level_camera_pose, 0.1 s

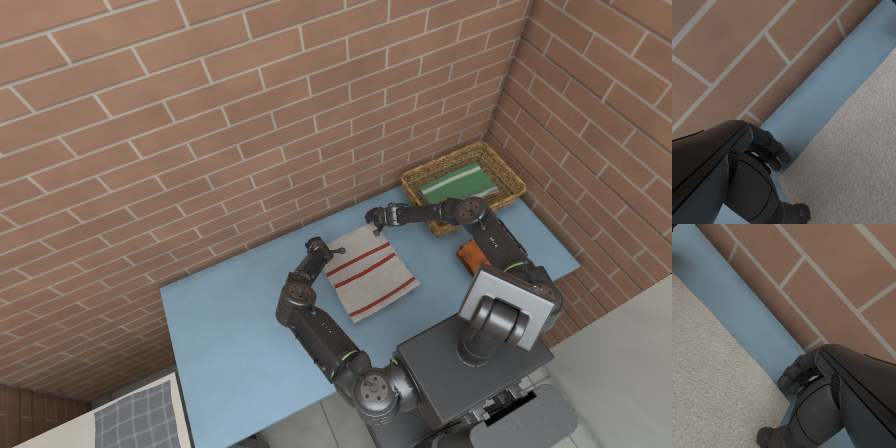R 55 1299 784, 0 100 -1, -59 0 81, 44, tips 13 11 104, 18 68 105, 4 68 105, -11 69 102, -23 70 92. L -155 1298 674, 0 100 0, 34 0 -94, 43, tips 12 -12 104, 18 -68 105, 3 -68 105, -10 -69 102, -23 -69 92. Base. Camera 1328, -6 85 52, 100 7 0
R514825446500600499441500581044t500500500i500500500m500500500r500500500l500500500 L461824419500600500534500406043t500500500i500500500m500500500r500500500l500500500 B500500500

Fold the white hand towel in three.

R514828446500600500442500581044i500499500m500499500 L462827418500600500534500406043
